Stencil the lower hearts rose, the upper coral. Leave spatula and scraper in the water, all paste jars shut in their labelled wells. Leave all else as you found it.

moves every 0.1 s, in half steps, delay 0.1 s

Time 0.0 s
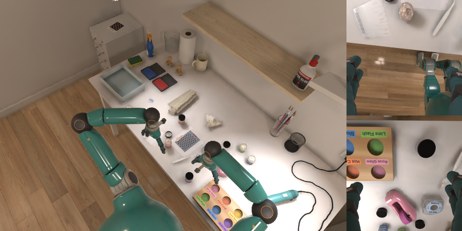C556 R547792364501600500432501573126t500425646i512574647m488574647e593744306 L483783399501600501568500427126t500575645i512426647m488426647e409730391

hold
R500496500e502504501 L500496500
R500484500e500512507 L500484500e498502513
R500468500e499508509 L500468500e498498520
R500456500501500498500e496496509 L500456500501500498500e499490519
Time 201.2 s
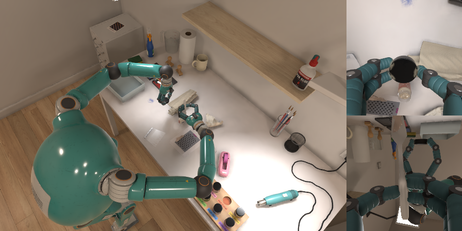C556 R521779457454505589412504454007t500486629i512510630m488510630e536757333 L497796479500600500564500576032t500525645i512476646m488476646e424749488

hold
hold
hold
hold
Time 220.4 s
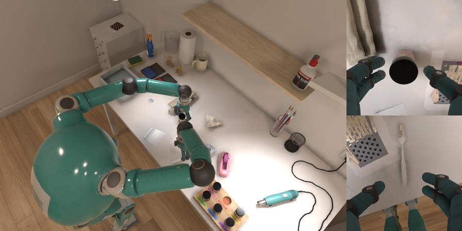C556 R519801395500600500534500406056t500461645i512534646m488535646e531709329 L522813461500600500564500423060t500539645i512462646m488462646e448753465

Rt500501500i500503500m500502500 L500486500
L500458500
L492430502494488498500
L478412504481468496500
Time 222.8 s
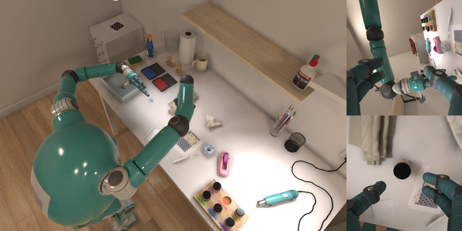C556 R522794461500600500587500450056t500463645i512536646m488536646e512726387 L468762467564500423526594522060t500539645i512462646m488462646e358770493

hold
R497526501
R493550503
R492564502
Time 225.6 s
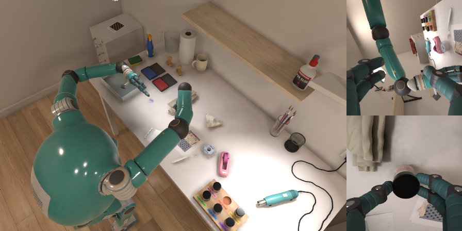C556 R520807461500600500587500450033t500476644i512525646m488526646e512734388 L468763467564500423526594522060t500539645i512462646m488462646e358771493

R491398484518498512500
R482416470533496523500
R477434460543496532500 L501500498
R471440451555494540500
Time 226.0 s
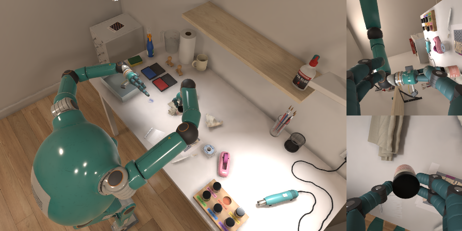C556 R518790458491599514587515452033t500476644i512525646m488526646e520721375 L468763467564500423526594522060t500539645i512462646m488462646e358771493

R462446442566492548500
R460452438571492549500e556558330
R463456441568494546500e533568353
R465460449562494545500e517584380
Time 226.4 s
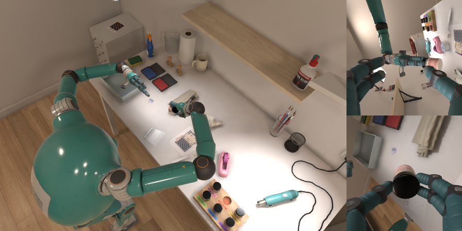C556 R508776446456569558574564479032t500476644i512525646m488526646e535727341 L468763467564500423526594522060t500539645i512462646m488462646e358771493

R466466455560492544500e505602401 L507500490
R467468456559494541500e494604416 L521500473
R471470458554496537500e488600433 L536500459
R477478467543496529500 L546500447
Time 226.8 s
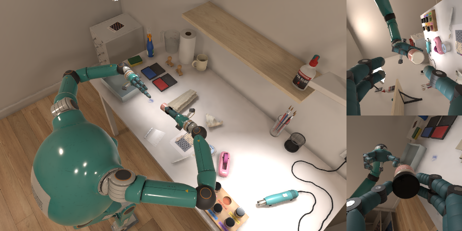C556 R500766436439523576550585515032t500476644i512525646m488526646e537745318 L471763463564500423526594522060t500539645i512462646m488462646e360771494

R483484479531496522500 L550500442
R492492490 L543498447
R499498497504500505500 L533500459
R500500500 L515500479
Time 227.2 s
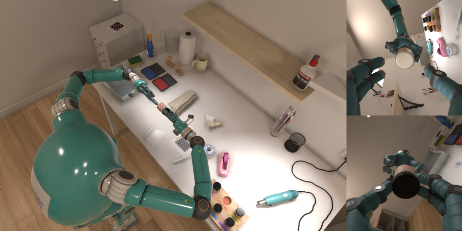C556 R497763432436501577539586532032t500476644i512525646m488526646e534760312 L480762452564500423526594522060t500539645i512462646m488462646e369774495

L503502495
hold
hold
hold
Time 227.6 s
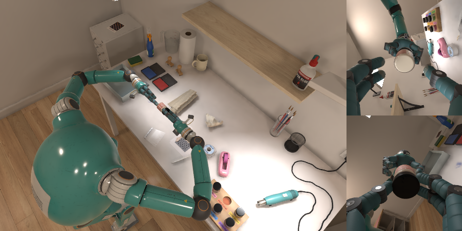C556 R497763432436500577538587532032t500476644i512525646m488526646e534760311 L482763450564500423526594522060t500539645i512462646m488462646e371774495

hold
hold
hold
L511500488
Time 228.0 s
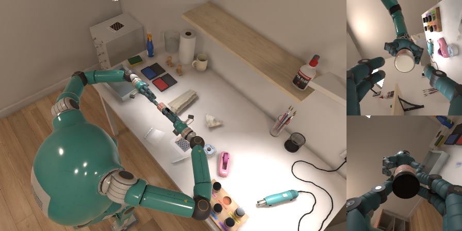C556 R497763432436500577538587532032t500476644i512525646m488526646e534760311 L482763450564500423526594522060t500539645i512462646m488462646e371774495

L523500474
L531500465
L532500464
L529500469
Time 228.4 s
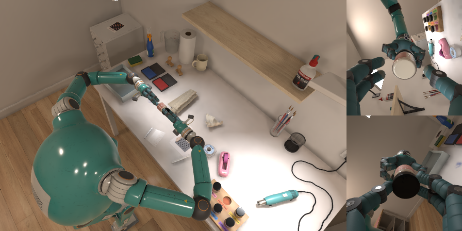C556 R497763432436500577538587532032t500476644i512525646m488526646e534760311 L486763445564500423526594522060t500539645i512462646m488462646e375775495

L523500474
L513500485
hold
Rt500530487
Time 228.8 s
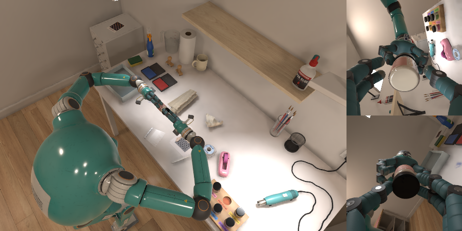C556 R497763432436500577538587532032t500476644i512525646m488526646e534760311 L491763440564500423526594522060t500539645i512462646m488462646e381775495

hold
Lt500496500i500504500m500504500
Lt500495500i500505500m500505500
Lt500495500
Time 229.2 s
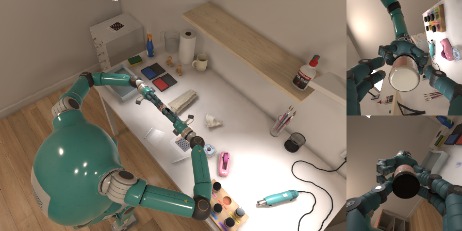C556 R497763432436500577538587532032t500476645i512525646m488526646e534760311 L491763440564500423526594522057t500537645i512464646m488464646e381775495

Lt500495500i500505500m500505500
Lt500495500i500505500m500505500
Lt500495500i500505500m500505500
Lt500495500i500505500m500505500
